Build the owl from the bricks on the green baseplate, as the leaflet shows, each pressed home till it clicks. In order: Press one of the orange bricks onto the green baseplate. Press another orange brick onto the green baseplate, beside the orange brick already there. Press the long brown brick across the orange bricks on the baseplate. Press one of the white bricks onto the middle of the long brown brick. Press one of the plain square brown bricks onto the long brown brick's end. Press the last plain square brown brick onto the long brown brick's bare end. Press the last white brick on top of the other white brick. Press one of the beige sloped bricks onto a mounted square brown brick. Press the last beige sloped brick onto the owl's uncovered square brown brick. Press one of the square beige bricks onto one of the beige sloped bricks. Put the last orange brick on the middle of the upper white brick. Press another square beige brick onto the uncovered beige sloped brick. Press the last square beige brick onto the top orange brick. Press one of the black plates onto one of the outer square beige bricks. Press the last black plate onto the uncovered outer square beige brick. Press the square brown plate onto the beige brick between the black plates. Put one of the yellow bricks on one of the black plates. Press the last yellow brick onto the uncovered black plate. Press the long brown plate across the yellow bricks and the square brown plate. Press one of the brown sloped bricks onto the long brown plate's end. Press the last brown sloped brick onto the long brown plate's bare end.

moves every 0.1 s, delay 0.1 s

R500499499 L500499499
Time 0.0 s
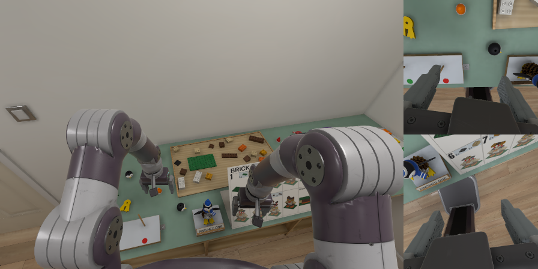C542 R546658327500600500600500502094e550541292 L461668351500600499600500502094e459551315 E500544

L497498496500498500500
L492495492501494500500
L482491484501488500500
L472486476501482500500
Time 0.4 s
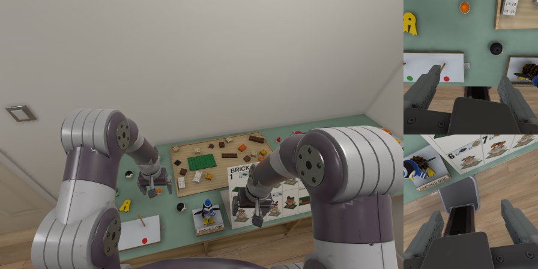C542 R546658327500600500600500502094e549541292 L457666348500600500599500511094e457549311 E500544

L464483470500477500500
L460481466500474500500
L459480464499473500500
L458480464499472500500
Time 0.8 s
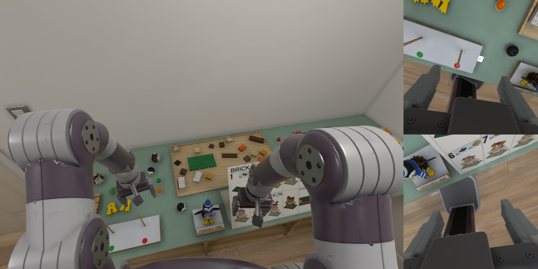C542 R546658327500600500600500502094e550541292 L443660336501600501591499541094e451543303 E500544

L458481464499472501500
L459481464499473501500
L459480464499473501500
L458479464499472501500
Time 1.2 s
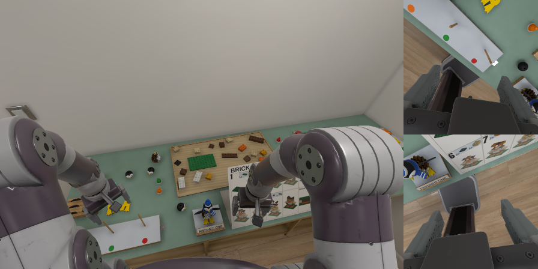C542 R546658327500600500600500502094e550541292 L424651320501600501564499577094e444536285 E500544

L460481465499473501500
L462482467499475501500
L470485473499480501500
L480490481499487501500
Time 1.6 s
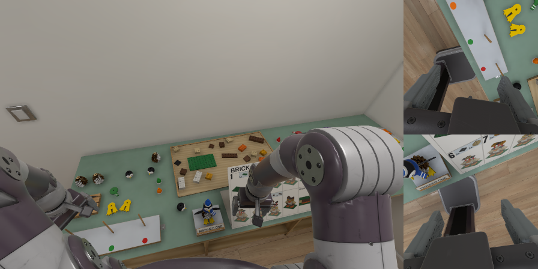C542 R546657327500600500600500502094e550541292 L410644308501600501536499593094e443534278 E500544

L489494490499493501500
L495497496499497500500
L499499499
hold
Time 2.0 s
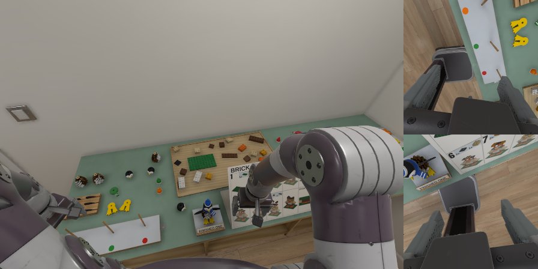C542 R546657327500600500600500502094e550541292 L406642304501600501526499596094e443533275 E500544

hold
hold
L501499499
hold
L501499499
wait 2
B500500499
B501499494
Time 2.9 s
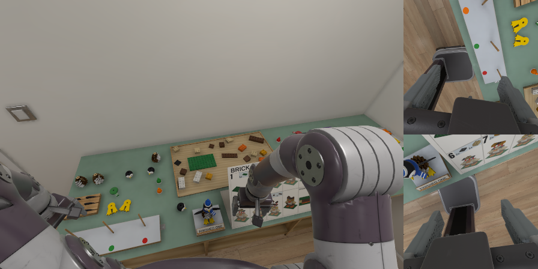C542 R546657327500600500600500502094e550541292 L406642304501600500527500596094e443533275 E500544

B504498484
B506497473
L502499501 B509496462
B511494453
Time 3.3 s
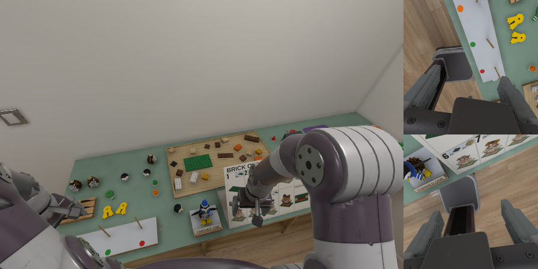C542 R546657328500600500600500502094e550541293 L406642304501600500527499596094e443533276 E500544

B513493444
B514492436
B515492430
B516491426
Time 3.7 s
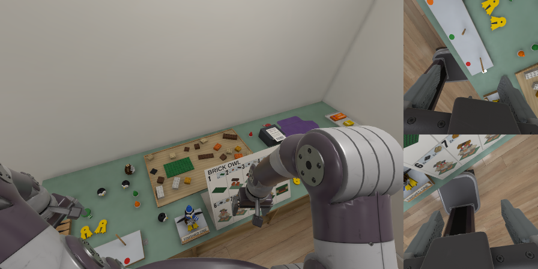C542 R546657327500600500600500502094e552541292 L406642304501600500527500596094e444533278 E500544

B517490422
B518490420
B518490419
B518490420
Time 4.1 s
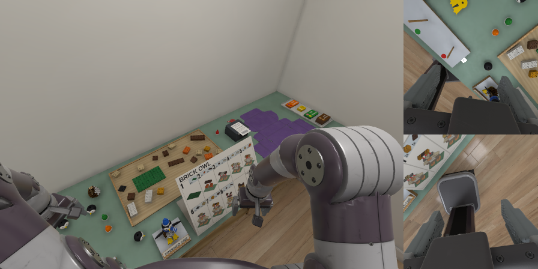C542 R546657327500600500600500502094e550541292 L406642304501600500527500596094e443533275 E500544

B517490422
B516491427
B515492434
B514492439
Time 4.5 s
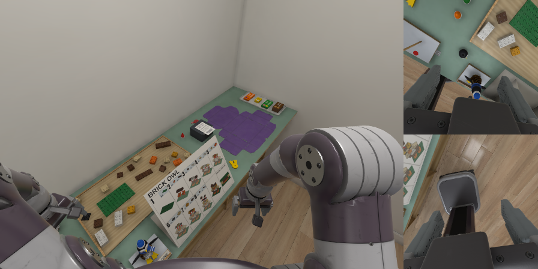C542 R546658327500600500600500502094e551541291 L406642304500600500527500596094e444533277 E500544

B512493447
B510495457
B507497467
B505498478
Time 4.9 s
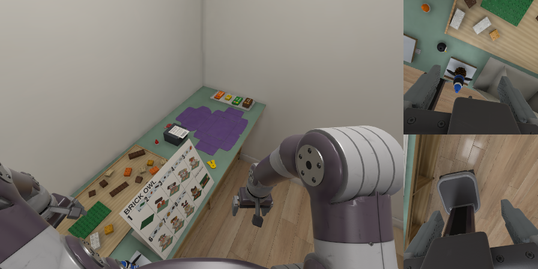C542 R546658327500600500600500502094e550541291 L406642304500600500527500596094e443533276 E500544

B503498488
B504500491
B510502483
B520503466
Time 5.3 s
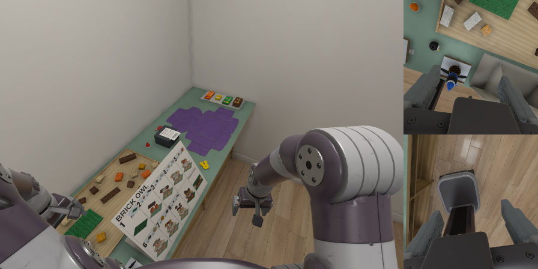C542 R546657328500600500600500502094e550541293 L406642304500600500527500596094e443533277 E500544

B529503451
B536504439
B539504434
B540504431
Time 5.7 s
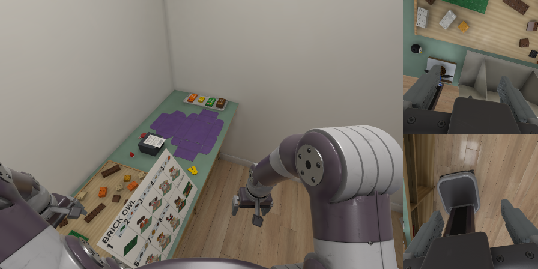C542 R546657328500600500600500502094e550541293 L406642304501600500527499596094e443533276 E500544

B537503437
B532503446
B524503459
B515502475
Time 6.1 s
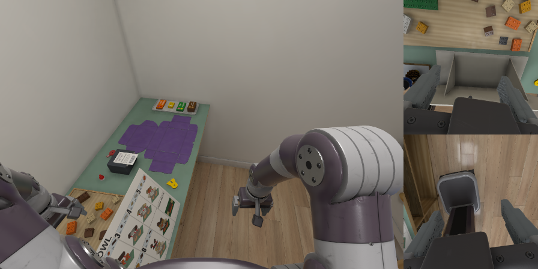C542 R546658327500600500600500502094e550541291 L406642303501600500527500596094e443533276 E500544

hold
hold
hold
hold
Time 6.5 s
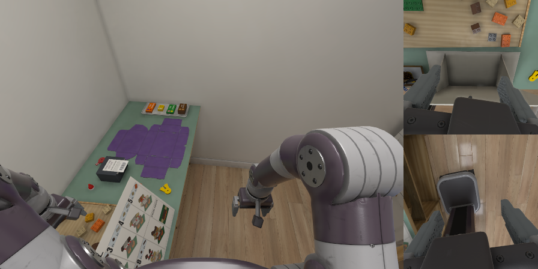C542 R546657327500600500600500502094e550541292 L406642303501600500527500596094e443533275 E500544

hold
hold
E511502
E533505
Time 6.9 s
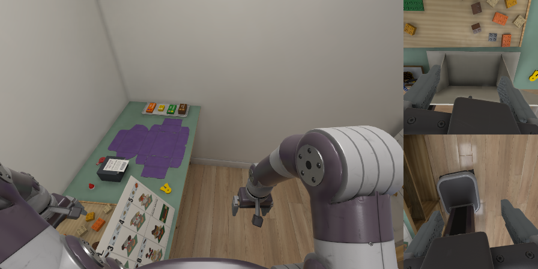C542 R546658327500600500600500502094e550541292 L406642304501600500527500596094e443533275 E500544

E564510
E596516
E625521
E646524
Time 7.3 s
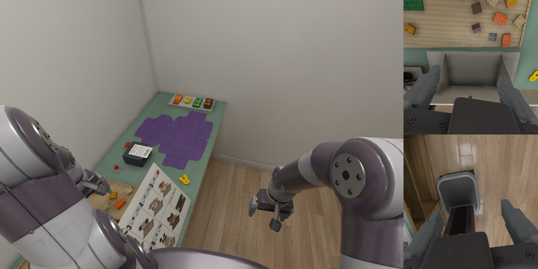C545 R570657313500600500597500474094e564540279 L429641330501600500552500585094e457533292 E516546

E657526
E657526
E649524
E631521
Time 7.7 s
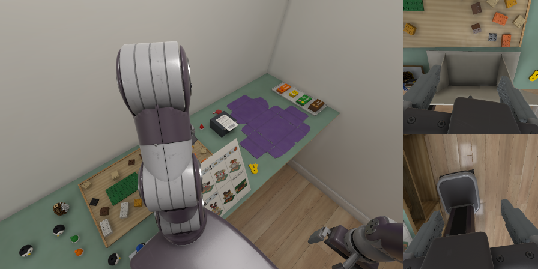C550 R602655267500600500567500426094e578539241 L493640358500600500590500543094e495531311 E549552

E605517
E571512
hold
hold
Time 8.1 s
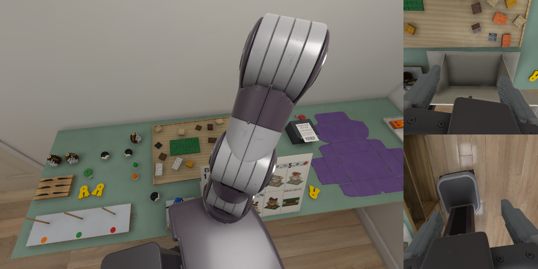C555 R605655219500600500523500403094e571538208 L552639351500600500600500495094e532530309 E578556

hold
hold
hold
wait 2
L502505501500498500500
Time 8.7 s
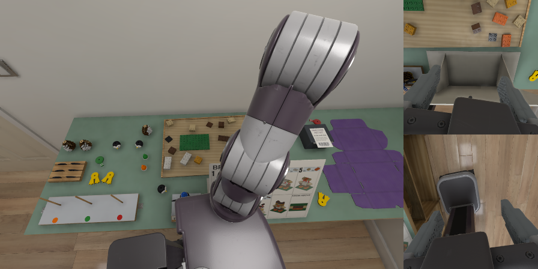C555 R603654214500600500518500402094e569538204 L558639348500600500599500489094e536530307 E581557

L505512504500494500460
L510523509500487500460
L515533513501481500460
L519541515501475500486
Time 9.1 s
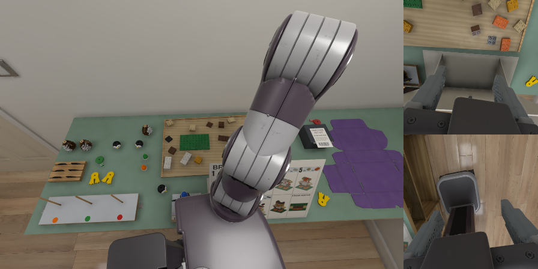C555 R603654214500600500518500402094e569538205 L561646351500600499600500502053e542535317 E581557

L521545516500470500500
L520546516500466499500
L520546516501464499500
L520546516501463499500
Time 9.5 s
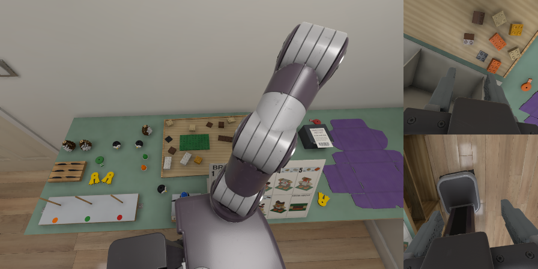C555 R603654214500600500518500402094e569538204 L569663357499600499592501539048e551545329 E581557

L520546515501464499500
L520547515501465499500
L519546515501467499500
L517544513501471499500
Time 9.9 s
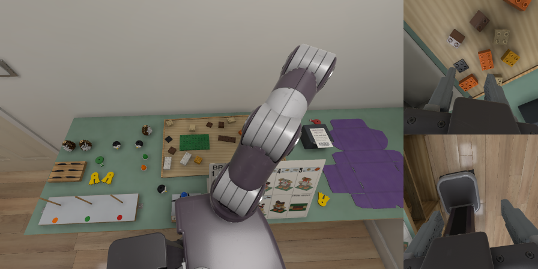C555 R603654214500600500518500402094e569538204 L577683364499600499560501580048e561562341 E581557

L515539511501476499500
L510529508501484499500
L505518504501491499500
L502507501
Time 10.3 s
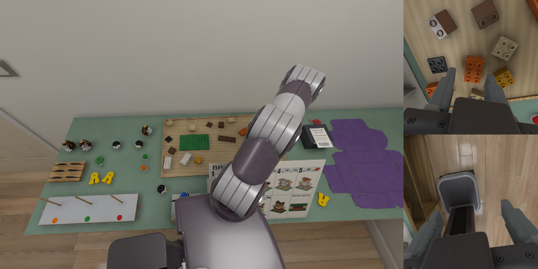C555 R603654213500600500518500402094e569538204 L583700369499600499529501596048e567578348 E581557

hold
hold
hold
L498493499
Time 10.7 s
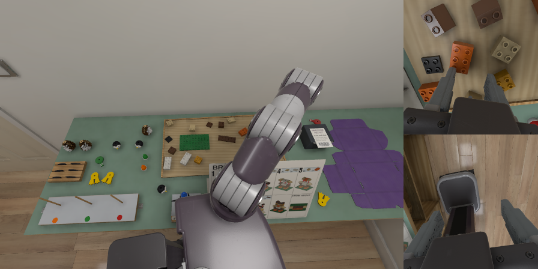C555 R603654214500600500518500402094e569538204 L584702369500600500526501597048e568580348 E581557

L496487498501501500495
L489489494
L483496491500502500500
L484505491
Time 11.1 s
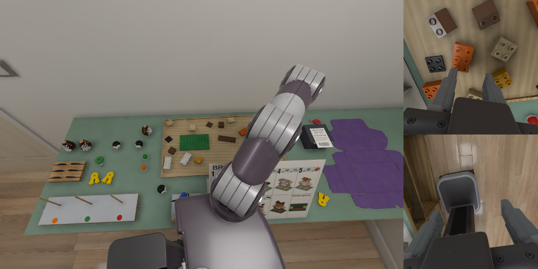C555 R603654214500600500518500402094e569538204 L582699368500600501526500596043e567576347 E581557

L489510494500501500500
L494508496
hold
hold
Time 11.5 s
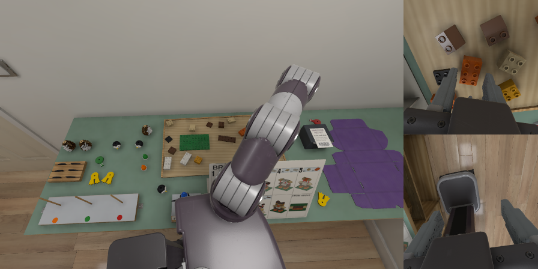C555 R603654214500600500518500402094e569538204 L577702366500600500528500596043e565578348 E581557

hold
hold
L499506500500501500500
L499512500
L499513499
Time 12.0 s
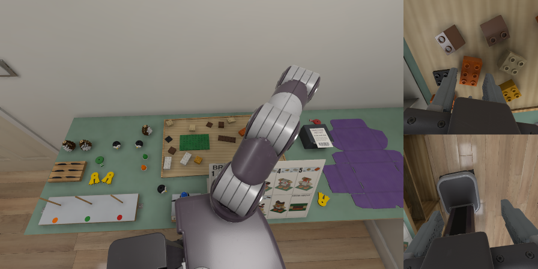C555 R603654214500600500518500402094e569538204 L577703366500600500529500596043e565579349 E581557

L499510499500500500496
L499506499
L500502499
hold
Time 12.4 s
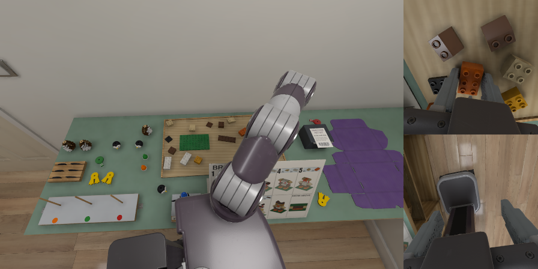C555 R603654214500600500518500402094e569538204 L577708366500600500529501596039e566583350 E581557

hold
L499499499501500500482
hold
hold
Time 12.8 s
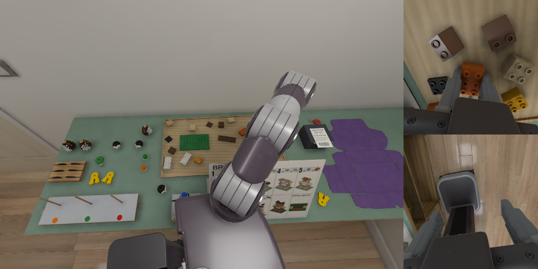C555 R603654214500600500518500402094e569538204 L577708366500600500529500596031e566584350 E581557

hold
hold
hold
L499491499500501500500
L498482499500503500500
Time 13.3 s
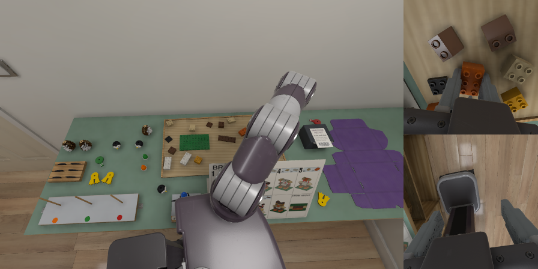C555 R603654214500600500518500402094e569538204 L577707366500600500530500596031e566583349 E581557

L491472501500507500500
L480467502500511500500
L465469506500517500500
L452477509500521500500
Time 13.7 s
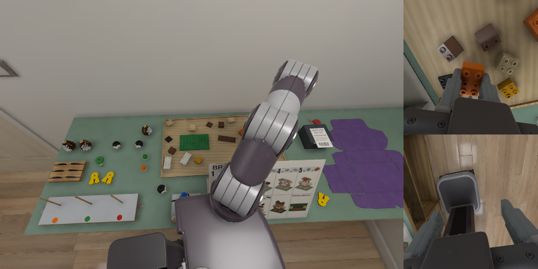C555 R603655214500600500518500402094e569538204 L572696367500600501541499591031e562574348 E581557

L444486511500524501500
L441493511500526501500
L441498511500527501500
L441501510500527502500
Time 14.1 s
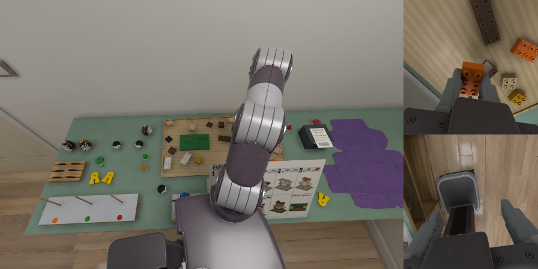C555 R603654214500600500518500402094e569538204 L549691371501600500571499571031e545567351 E581557

L441504510501528502500
L441507510501528501500
L442510510500526501500
L442513510500524502500
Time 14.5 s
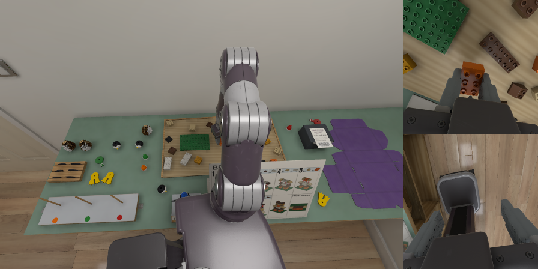C555 R603654214500600500518500402094e569538204 L522694376501600500594499533031e522570356 E581557

L447516509501521502500
L453518508501518501500
L467517505500512501500
L482514503500507501500
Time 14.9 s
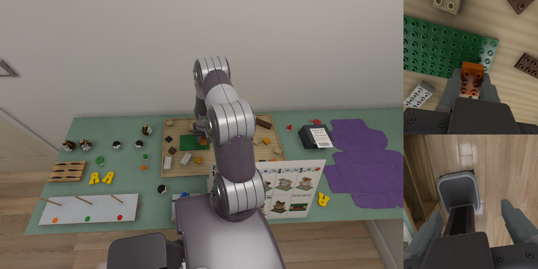C555 R604654213500600500518500402094e569538204 L505701379501600500600499510031e511576357 E581557

L493508501
hold
hold
hold
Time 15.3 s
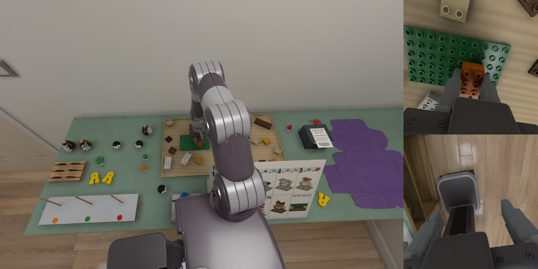C555 R603654213500600500518500402094e569538204 L502704380500600500600500506031e507581358 E581557

L502503499
L505507500
L505506502
L502501504
L500501501
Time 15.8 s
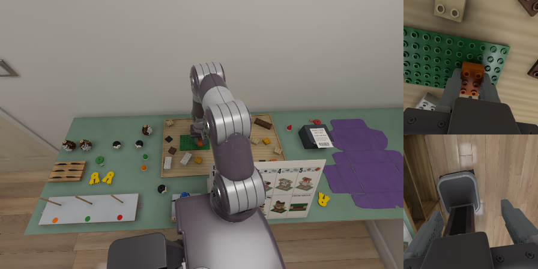C555 R604654214500600500518500402094e569538204 L503706381500600500600500505031e508582359 E581557

L498500497
L500500497
L503500499
L503502499
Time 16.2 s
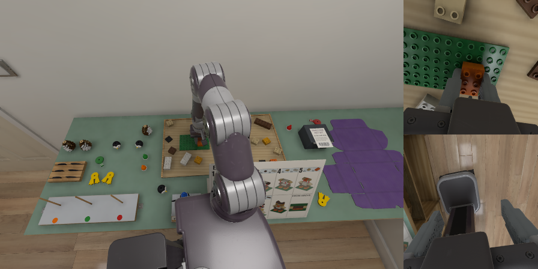C555 R604654213500600500518500402094e569538204 L503706381500600500600500506031e508582359 E581557

L500505499
L499509499
L500511499
L500509499
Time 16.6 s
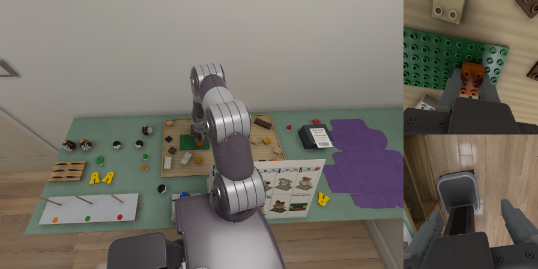C555 R603655214500600500518500402094e569538205 L503707382500600500600500506031e508584360 E581557

hold
hold
L500505499
L500501500
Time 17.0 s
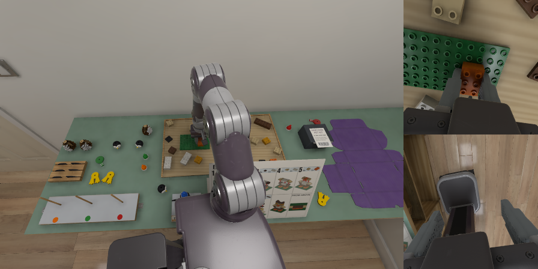C555 R603655214500600500518500402094e569538205 L503707382500600500600500506031e508584360 E581557

L500500500
L500500500500500500513
hold
hold
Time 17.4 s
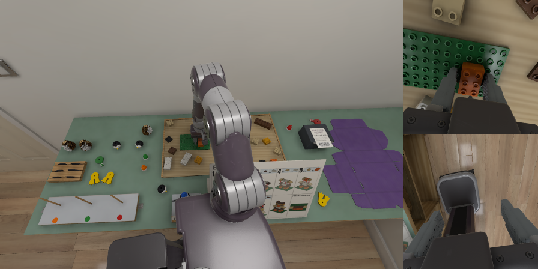C555 R603654214500600500518500402094e569538204 L503707381500600500600500506044e508583359 E581557

hold
L500498499
L500493499501501500500
L501485500501502500500
L505479502500508500500
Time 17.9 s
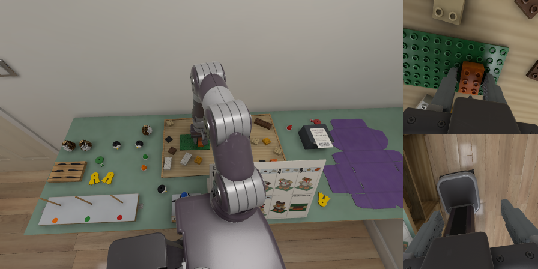C555 R604654213500600500518500402094e569538204 L503704381500600501600500504044e509581358 E581557

L512477504500515500504
R500500499 L527478502500525501500
L543481499500534501500
L551487493499540500500
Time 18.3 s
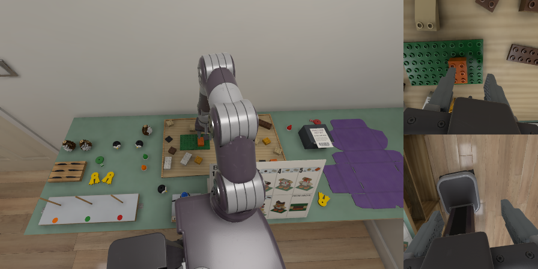C555 R604654213500600500518500402094e570538204 L511696382499600501597501477048e514574357 E581557

L552491489499543500500
L551494488500545500500
L549496486500546499500
L546498485500545499500
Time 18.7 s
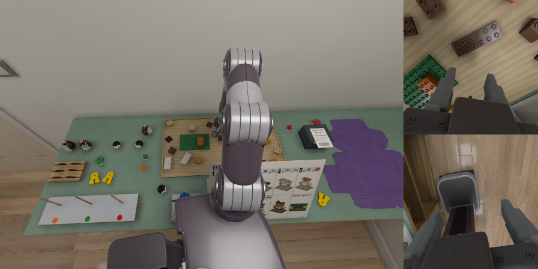C555 R603654213500600500518500402094e569538204 L535692378499600500557501418048e533569355 E581557

L545499485500545500500
L545500485500546500500
L545501484499546500500
L544501483499545500500
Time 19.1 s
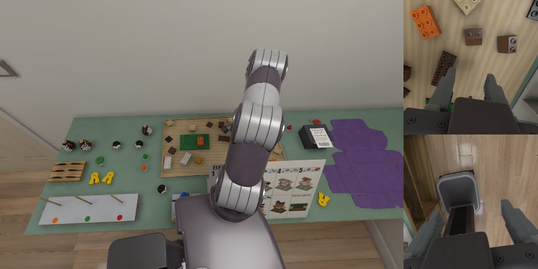C555 R603654214500600500518500402094e569538204 L551692373499600501502501400048e543568352 E581557

L544502482500545499500
L545503481500545499500
L546505480500545500500
L548506478500545500500
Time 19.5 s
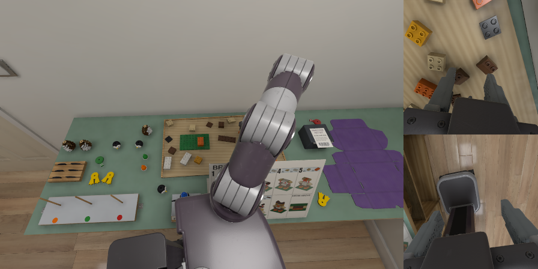C555 R603654214500600500518500402094e569538204 L570694366499600500440500420048e557570348 E581557

L548508475500544499500
L546511473500540499500
L539513472500534499500
L525513477499524499500
